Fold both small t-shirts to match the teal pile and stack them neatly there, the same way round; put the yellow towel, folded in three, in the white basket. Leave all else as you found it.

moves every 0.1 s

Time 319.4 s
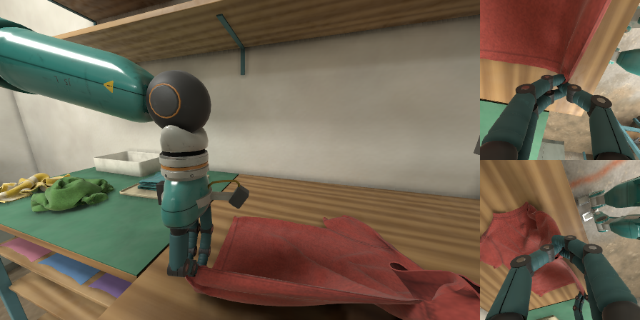C514 R551530269500600500436500423000t500495644i512496643m488504646e617467235 L484554299500600500487500401000t500506643i512500645m488503643e411475300 E518514

R502494506 L501498503
R501497503 L500498502
L500499501
hold
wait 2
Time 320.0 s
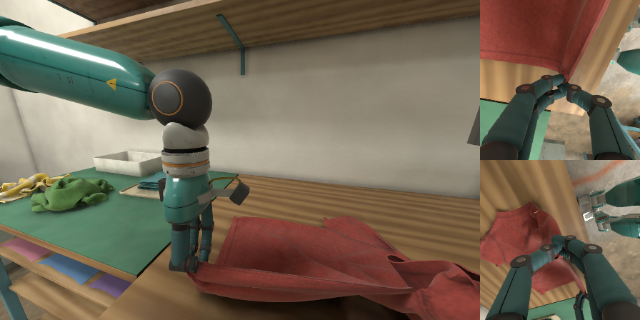C514 R551529270500600500436500423000t500495644i512496643m488504646e617466235 L484553300500600500487500401000t500506643i512500645m488503643e411475300 E518514

R500503500 L499502498
R500506501 L498503496
R501510501500499500500 L497504494
R501512502 L496505494
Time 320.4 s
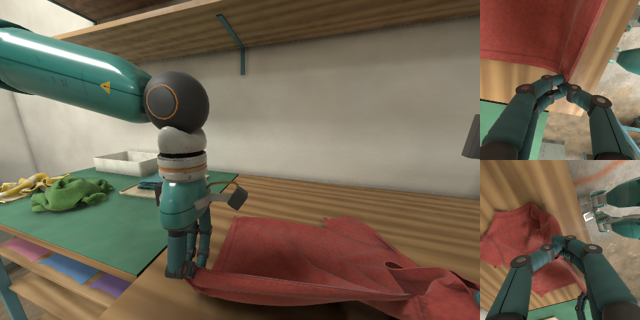C514 R552532271500600500437500422000t500495644i512496643m488504646e617467235 L483555298501600500487500401000t500506643i512500645m488503643e410476300 E518514

R501515503500498500500 L496507494
R501516504500498500500 L497507495
R502515505500496500500 L499506497
R502513507500494500500 L500504500
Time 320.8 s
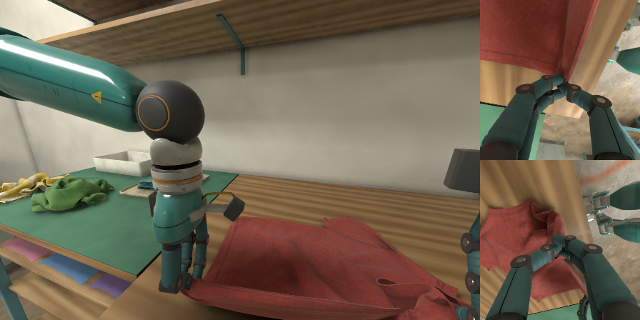C514 R552539273500600500441500419000t500495644i512496643m488504646e617471236 L482557296500600500487500401000t500506643i512500645m488503643e410477300 E518514

R503511510500493500500 L501504503
R504510512500493500500 L501504505
R505510514501494500500 L502503506
R505510516501494500500 L502502506
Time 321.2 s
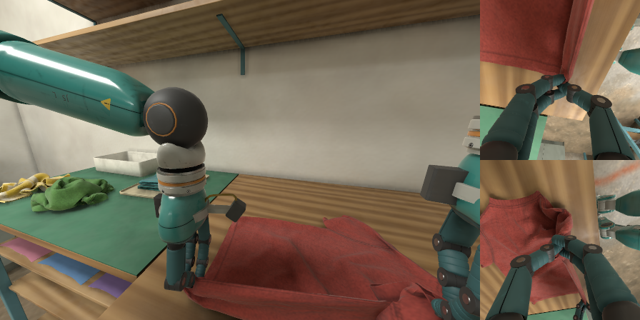C514 R554543278500600500449500414000t500495644i512496643m488504646e616474237 L483559299500600500487500401000t500506643i512500645m488503643e410478300 E518514

R506509517500493500500 L502502507
R506509518500493500500 L502502507
R505509518500493500500 L502503507
R505510516500493500500 L502503507
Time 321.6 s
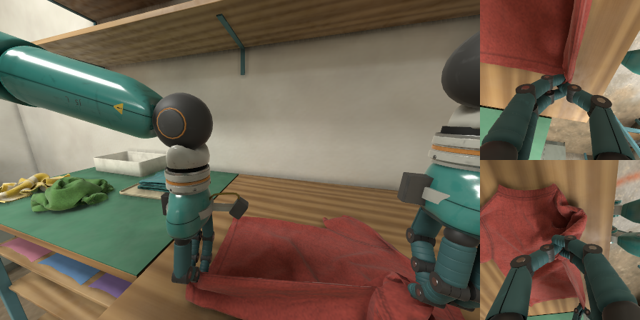C514 R556547286500600499458499409000t500495644i512496643m488504646e614477239 L484560302500600500487500401000t500506643i512500645m488503643e411479300 E518514

R505510515499493500500 L502503507499500501500
R505511514497493501500 L502503506497500501500
R505511514495492501500 L502503506497501501500
R505511514495492502500 L502504506497500501500
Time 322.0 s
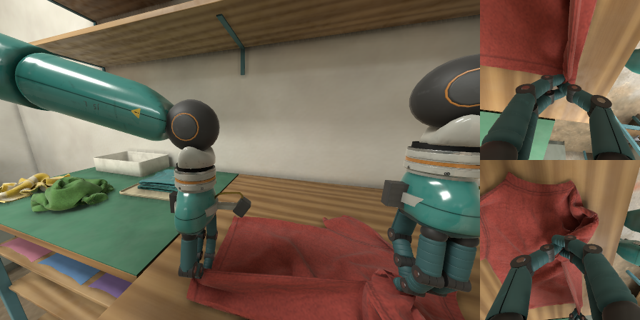C514 R558552292499600494469494405000t500495644i512496643m488504646e611480243 L484561304499600496486496401000t500506643i512500645m488503643e413480301 E518514

R505511515495492502500 L502504506496500501500
R505511514495492502500 L502503505496500501500
R505511514495492501500 L502503506496500501500
R505511514494492501500 L502504506496500501500
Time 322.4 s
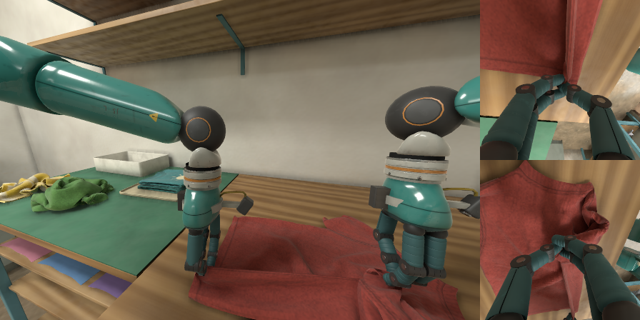C514 R561557298497599485481485403000t500495644i512496643m488505646e607483247 L485563307497599490487490401000t500506643i512500645m488503643e416481302 E518514

R505512514494492501500 L502504506496500501500
R505512513495492502500 L502504505497500501500
R504511512496493501500 L501504505497500501500
R504509510496494501500 L501503504497500501500
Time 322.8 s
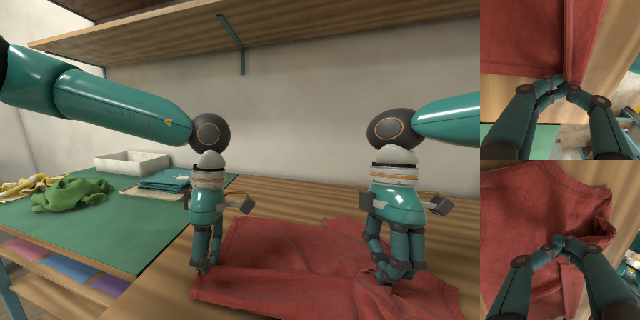C514 R562562303497597477492477403000t500495644i512496643m488505646e600487252 L486564309496599485487485402000t500506643i512500645m488503643e418483302 E518514

R503506508497496501500 L501502503498500501500
R502504506498497500500 L500502502
R501503503 L500501501
hold
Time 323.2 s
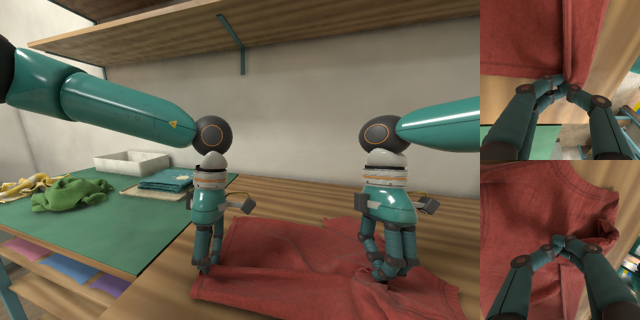C514 R563563305497597474496474403000t500495644i512496643m488505646e596489254 L486565309495599484487483402000t500506643i512500645m488503643e419484302 E518514

hold
hold
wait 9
R500499500
R499497499501501500500e502494499 L500499500
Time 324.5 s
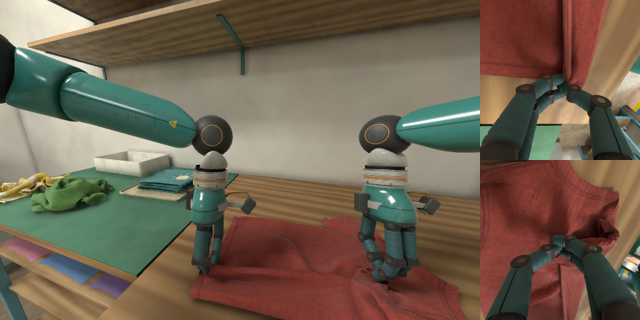C514 R563563305497597475495475403000t500495644i512496643m488505646e596489254 L486565309495599484487484402000t500506643i512500645m488503643e419484302 E518514

R498493498503503500500 L499498500501501500500
R496489497504504499500 L499496499502501499500
R495488495505505499500 L499495497503500499500
R493484494506507498500 L500493496504500499500
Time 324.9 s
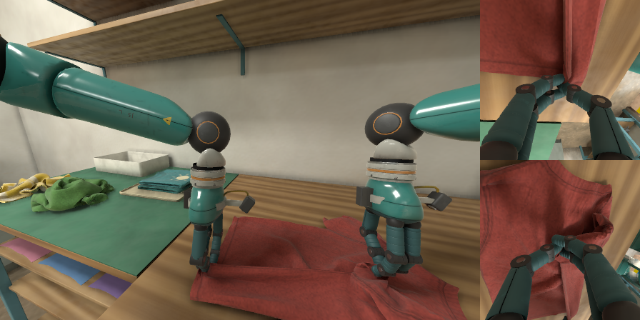C514 R561559303497598482488481402000t500495644i512496643m488505646e600485252 L486563309496599488486487402000t500506643i512500645m488503643e418483302 E518514

R493481492508508498500 L499493496505500499500
R492481491508508498500 L498493496506500498500
R492481490508508498500 L498494496505500498500
R492482490508508498500 L499494496505500498500
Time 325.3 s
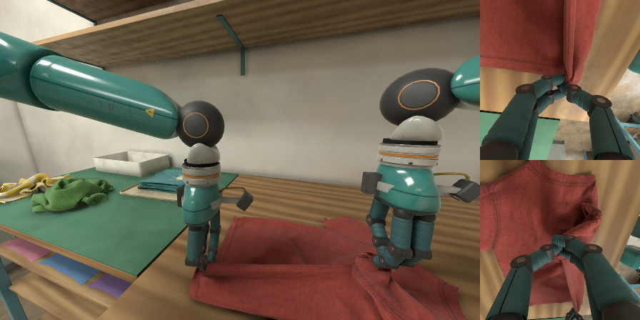C514 R558550300499600494476494403000t500495644i512496643m488505646e606480248 L485560307499600495486495401000t500506643i512500645m488503643e415480301 E518514

R493483490507508499500 L499494495505500499500
R494483489505508499500 L499495495503500499500
R494483488502509499500 L498496495
R493483487500509500500 L498496495501500500500
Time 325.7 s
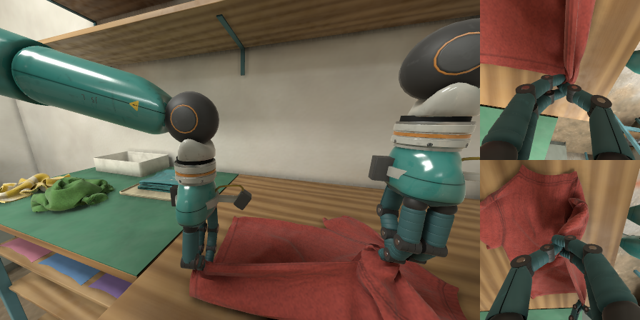C514 R555543295501600500464501407000t500495644i512496643m488504646e609475245 L485558305500600499486499401000t500506643i512500645m488503643e413478301 E517514

R493482486500508500500 L497495494
R493482485500508500500e503487496 L498495493
R493483484499508500500e503487497 L498496493
R494484484499509500500e503489496 L497496493
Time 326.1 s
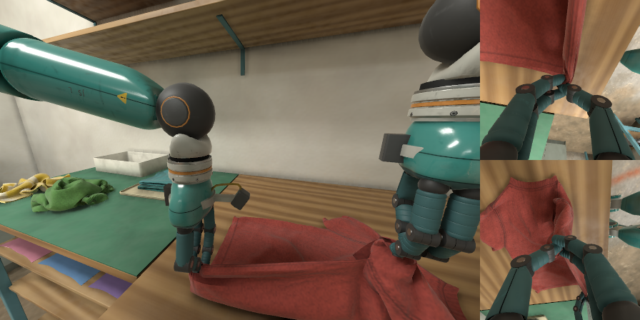C514 R552536288501600500453500412000t500495644i512496643m488504646e611470243 L484556302500600500486500401000t500506643i512500645m488503643e412477300 E518514

R493486483500509500500 L497497493
R493486484500508500500 L498496493
R493491483499508500500 L497498491
R493494483500508500500 L497499491
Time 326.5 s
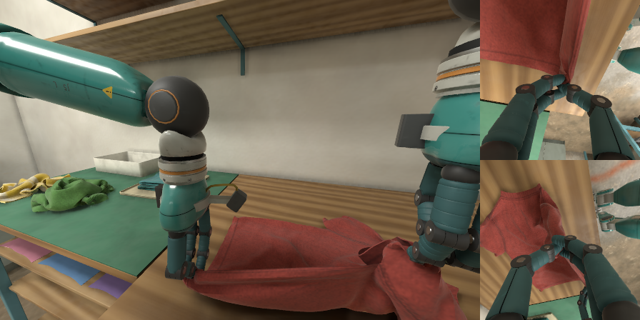C514 R549531281501600500442501419000t500495644i512496643m488504646e612468242 L482555299500600500486500401000t500506643i512500645m488503643e410477300 E518514

R493497483500508500500 L497500492
R494502483500507501500 L497502492
R494507482499505501500 L496503492
R493510481499505500500 L496505492
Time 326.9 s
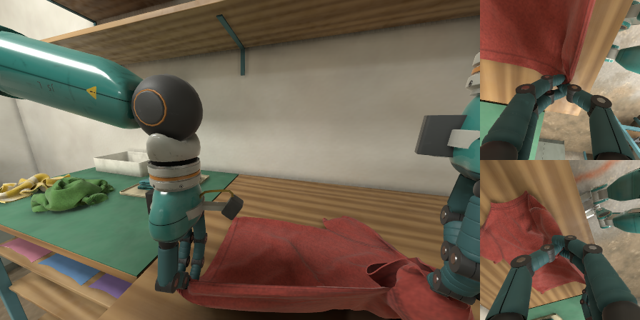C514 R546532274500600500435500424000t500495644i512496643m488504646e613468240 L481556295500600500486500401000t500506643i512500645m488503643e409477299 E518514

R493512481499505500500 L496506491e499500500
R493514482500505500500 L497507491
R494515483500505500500 L497506492
R495514485501504500500 L497506493
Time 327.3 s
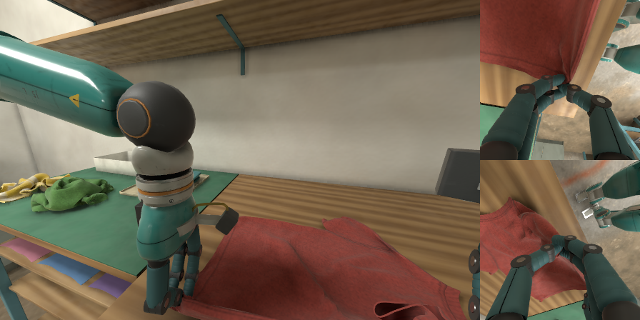C514 R543538266500600500429500429000t500496644i512496643m488504646e613471241 L480559292500600500486500401000t500506643i512500645m488503643e408477299 E518514

R496515486502503499500 L497506493
R496516487503502498500e496506504 L497505493
R495517488504501497500 L497505493
R496518489504501497500 L497506494
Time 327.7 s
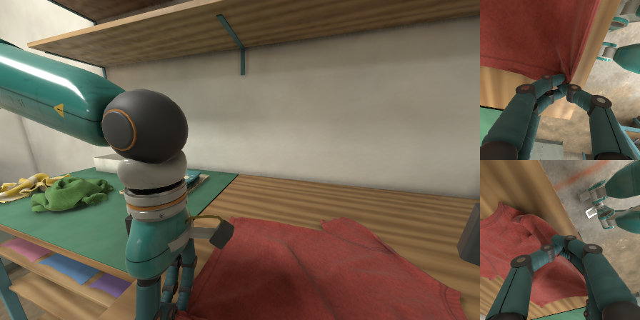C514 R542545261504600505427506431000t500496644i512496643m488504646e612474242 L478561289500600500486500401000t500506643i512500645m488503643e408479299 E518514

R497519490504501497500 L498506495
R497518491504501497500 L498505495
R498516493503501498500 L499504496
R498512496502501499500 L499503498
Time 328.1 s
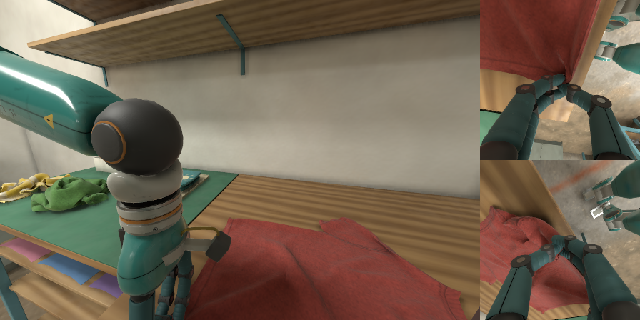C514 R541552258508599510427512433000t500496643i512496643m488504646e610480244 L478563287500600500486500401000t500506643i512500645m488503643e407481299 E518514

R499509497 L499502499
R499505498501500499500 L499501499
hold
hold
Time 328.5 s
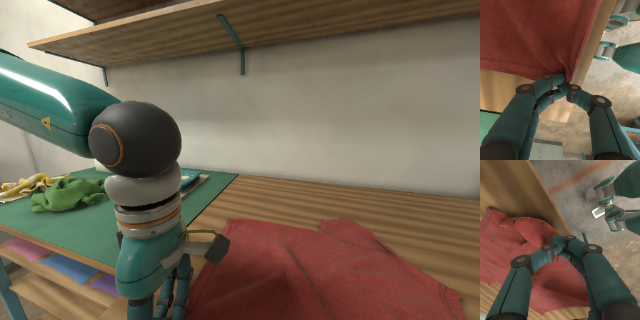C514 R540554257509599511427514433000t500496643i512496643m488504646e609483245 L478563287500600500486500401000t500506643i512500645m488503643e407481299 E518514

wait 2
E498502
E481516
E454540
E426564
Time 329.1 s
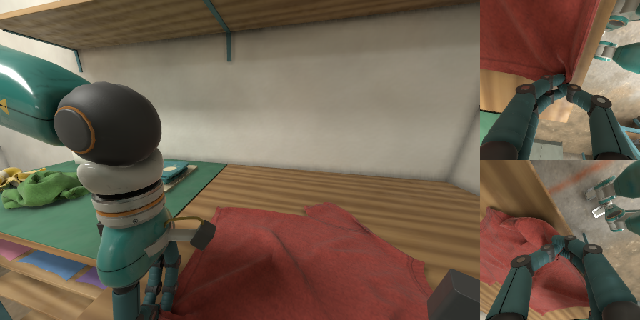C520 R537552261507599512434514426000t500496643i512496643m488504646e606480256 L471561284500600500497500400000t500506643i512500645m488503643e400479288 E511519

E415574
E427564
hold
hold
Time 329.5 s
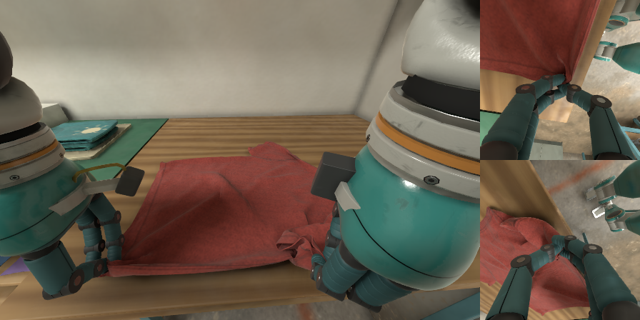C534 R525546271504599514458514411000t500496643i512496643m488504646e593474286 L456555274500600500525500403000t500506643i512500645m488503643e386473259 E495534

hold
hold
hold
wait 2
R502500500t500519488i500489494m500481490
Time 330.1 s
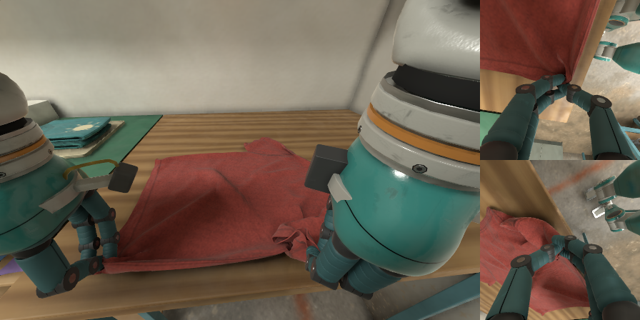C535 R525546272503599514459514410000t500496643i512496643m488504646e592474287 L455555274500600500526500404000t500506643i512500645m488503643e386472257 E494534

R503500500t500514493i500494497m500485493
R505501500t500509496i500497499m500489495
R506501500t500506497i500499499m500491496
R507501500t500505498i500499500m500493497
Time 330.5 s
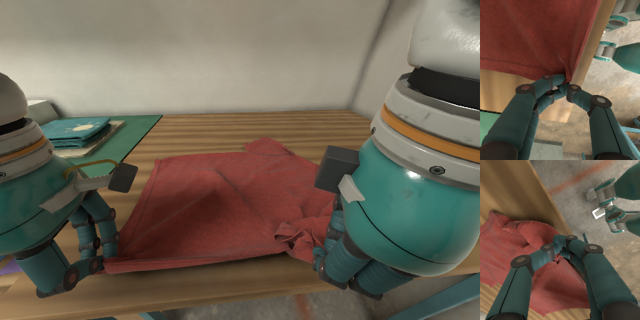C535 R527546272504599514459514410000t500495644i512498644m488504647e594474286 L455555274500600500526500404000t500506643i512500645m488503643e386472257 E494534

R508501500t500503499i500500501m500494498
R509501500t500502499i500501501m500495498
R509501499t500502499
R509501500t500502499m500496498
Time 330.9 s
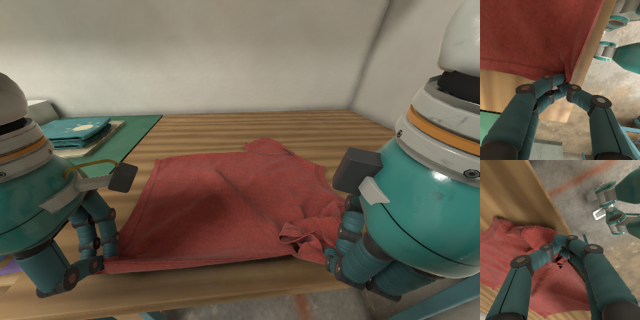C535 R531546272503599514459514410000t500494644i512499645m488505647e598473284 L455555274500600500526500404000t500506643i512500645m488503643e386472257 E494534

R509501500t500502500
R509501501t500501500i500501501
R509501501
R508501501
